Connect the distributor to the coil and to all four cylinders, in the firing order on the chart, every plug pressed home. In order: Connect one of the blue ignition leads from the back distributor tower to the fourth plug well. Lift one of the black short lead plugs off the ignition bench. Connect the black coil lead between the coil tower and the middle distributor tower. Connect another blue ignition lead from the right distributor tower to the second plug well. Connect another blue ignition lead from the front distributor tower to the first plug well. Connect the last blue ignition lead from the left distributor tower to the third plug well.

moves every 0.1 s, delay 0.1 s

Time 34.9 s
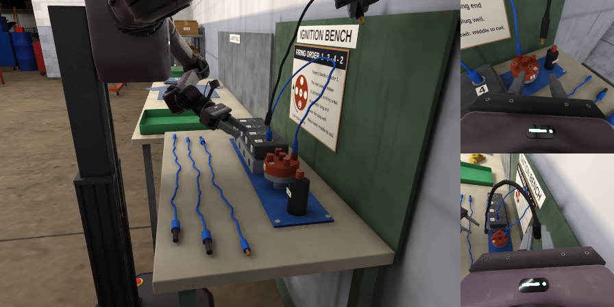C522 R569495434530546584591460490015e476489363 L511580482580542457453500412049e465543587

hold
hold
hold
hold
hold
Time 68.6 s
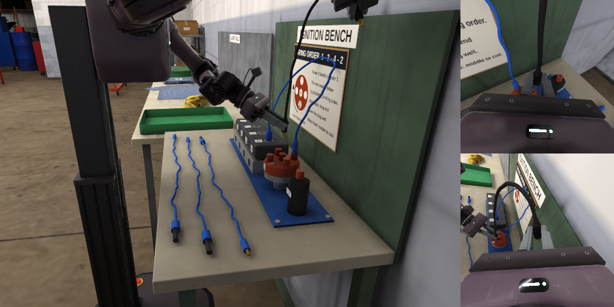C522 R569497434531545584591460488015e474489362 L542570467582548467460505408016e475546571

R493532504506512500500 L499501504499499499500
R493538505507515501500e468507493 L499501505499498499500
R492542506508516501500e471507495 L499502506
R492543505508516501500e475505497 L500502506499499499500
R492543505508516501500e481502499 L500502506499498499500
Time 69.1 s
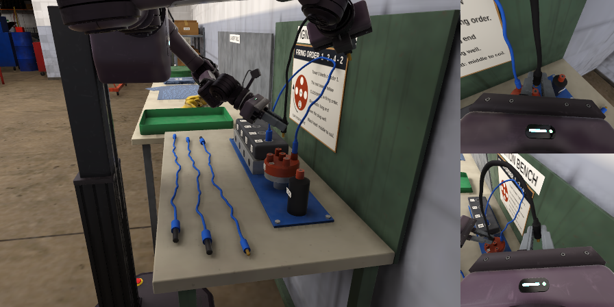C522 R567516436550537578585464462015e457493358 L542571469583546468463504407016e475546572

R492543505508516501500e488502500 L499502506499498500500
R491539504508516500500 L500502506499498500500
R489535503508516500500 L500502506499498499500
R487532504508516501500 L499502506
R486529504508516501500 L499503507499499499500
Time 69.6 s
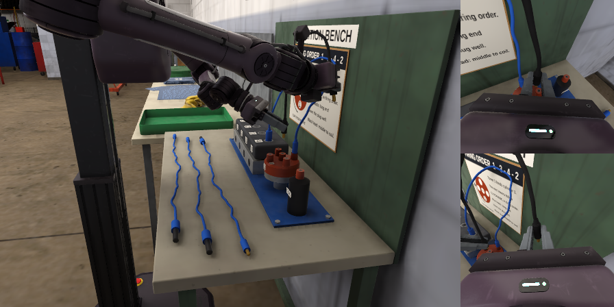C522 R563539438572527564570474433015e450494358 L543572472584545470466502406016e475546573

R486527504507516501500 L500503507498498499500
R487527503507516501500 L500503507
R486527503508516500500 L500503507499498500500
R486527502508516500500 L500503507499498499500
R487527502507516501500e545526515 L500504507499498499500
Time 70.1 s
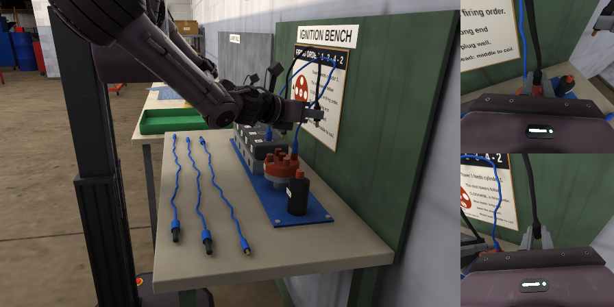C522 R555555440588520543546487412015e462496359 L543574475586543472469500405016e474545574

R488528503506515501500e540535518 L500505507
R488530504506513500500e532542520 L498507505
R492528505505510499500e521541519 L498508503499499499500
R496524505503506500500e510532515 L499508501
R498519504502504500500e504524511 L499508500500500500500
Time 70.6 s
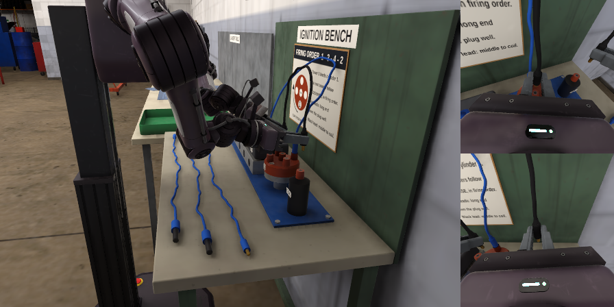C522 R550570441595519524525498403015e480514368 L544577478587542473471500404016e473546575

R498512503e500516507 L498505500
R499506502e498508503 L498502501
R499502502
hold
hold
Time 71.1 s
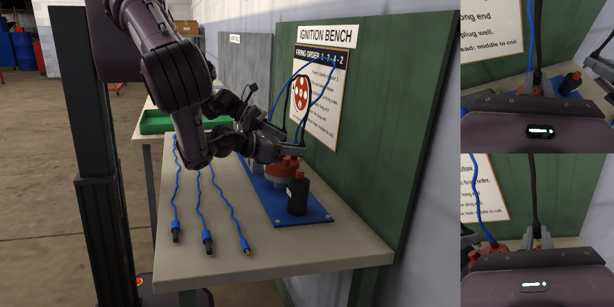C522 R549578442596518519520500402015e480521371 L543581478587542473471499404016e472546575

hold
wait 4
R500504501 L499505501
R500509500500500499500 L499510501
R500510500e497509503 L498511500501500500500
R499508501e495509502 L498508500
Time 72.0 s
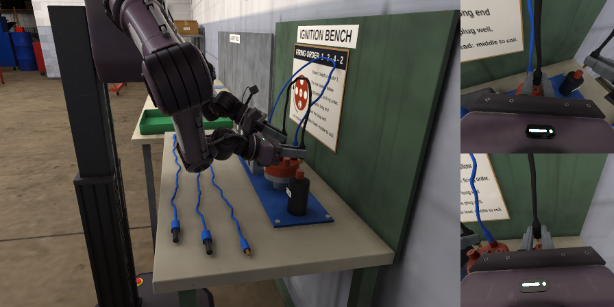C522 R550580442597517520520500402015e480522372 L544583478587542473471499404016e472547574

R498506501e497507502 L498506501
R498504501e498505502 L498505501
R498505501e497504501 L499505501
R499505501e497505502 L499505501
R499506500 L499506501
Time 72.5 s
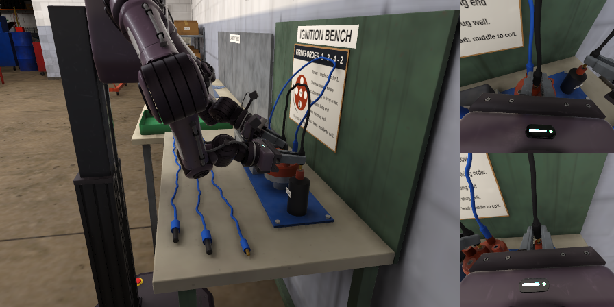C522 R550584442597517520520500402015e478526372 L544587478587542474471500404016e471548573

R499506500 L498507501
R499510501 L499509501
R499512501 L499512501
R499511501 L499512501
R500514501 L499515501
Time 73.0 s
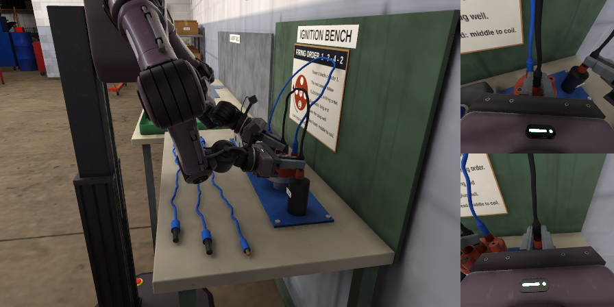C522 R549587442597516519520500402015e478528374 L543590478587541474471500404016e471549572

R500515501e495507502 L499516501
R500515501e493506500 L499515501
hold
R500512501 L499513500
R500508501 L499509501
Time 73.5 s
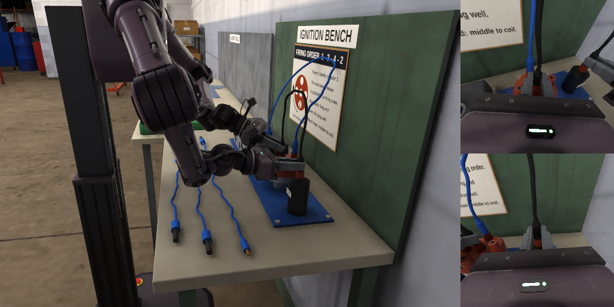C522 R549588442597514519519500402015e476531374 L543591478588539473471499404016e471549571

R500503501 L499504501
R500500501499500503500 L499501501
R499498501 L499499501
R499497501 L499498501
hold
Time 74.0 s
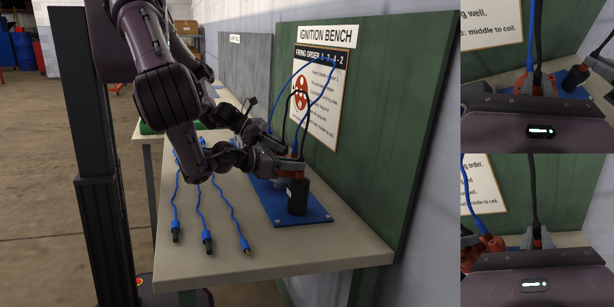C522 R550588442597517519519500402015e476529373 L544591478587542474471500404016e471549572

L498498501500500499500
hold
hold
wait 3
L498497502
hold
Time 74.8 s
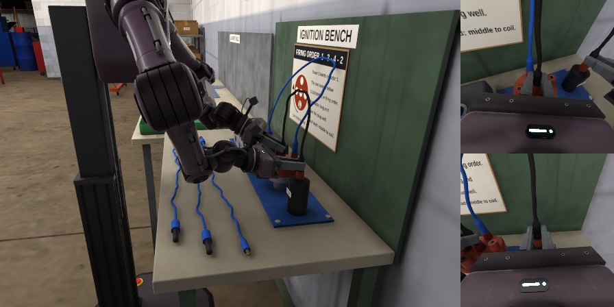C522 R550588442596518519519500402015e476529373 L544591478587542474471500404016e471549572

hold
R499497501500500499511 L498497501500500499510
hold
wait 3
L497499502500500500500
R497501500 L497501502
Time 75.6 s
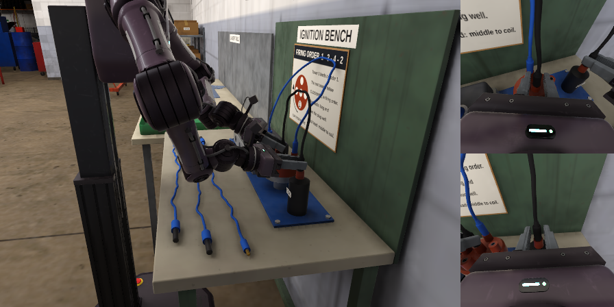C522 R550587442597517519519500402026e476529373 L543590478587542473471500404026e471549573

R495500499 L495500502
R489497498499500500500 L490498503501500501500
R481494498498499501500 L482494506501501501500
R474492497496497503500 L474492511503502502503
R470492496493495504500 L469491516505503504500
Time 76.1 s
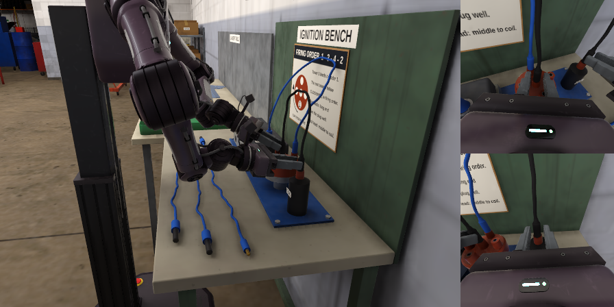C522 R546587441596518519520499402026e474527371 L539589479586543473470501405026e470548575

R473493495490494506500 L469493521507505507500
R480497495488493508500 L474497526509506508500
R487500497486491508500 L479500530509506509500
R491503497486491509500 L483502533509506509500
R494504497486491509500 L484503535510507509500
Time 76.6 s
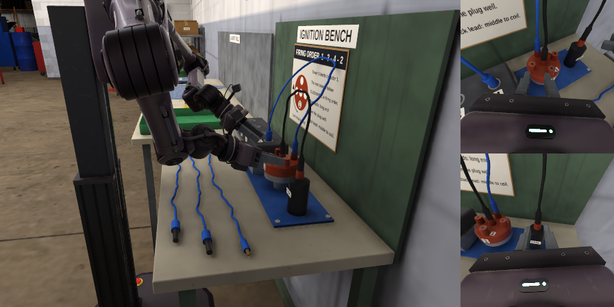C522 R533584438590535526533483407026e469513364 L525586491577557473461509408029e463541590

R494504497486491509500 L484504536510507510500
R494504496486491509500 L483504536510507510503
R493504495486491509500 L483504536510507510500
R494504496486491509503 L484504536510507510504
R494504496486491510500 L484505537510507510500
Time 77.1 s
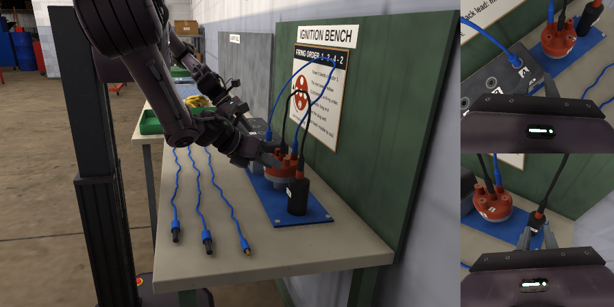C522 R531587436579555528550468420026e465498360 L517588509564573475448517416029e449530606

R494504496486491510500 L484505537510507510500
R494504496486491509500 L484504537511507510500
R493504495486491509500 L484504537511506510500
R493504494485491510500 L484504538510506510500
R493504495485491510500 L484504537510507510503
